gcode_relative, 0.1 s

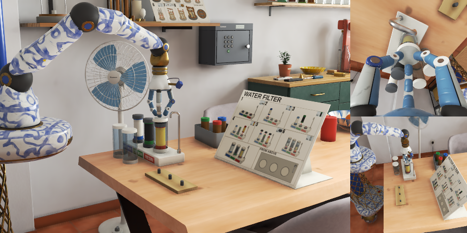R 550 156 192, 0 0 -100, -88 -47 0, 24, tips 0 -20 147, 17 10 147, -17 10 147. Base. Camera 671 -1497 519, -4 98 -20, 100 4 0

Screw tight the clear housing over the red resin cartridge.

G91 G1 X0.0 Y0.2 Z-4.1 A0.0 B0.0 C0.0 S24.0
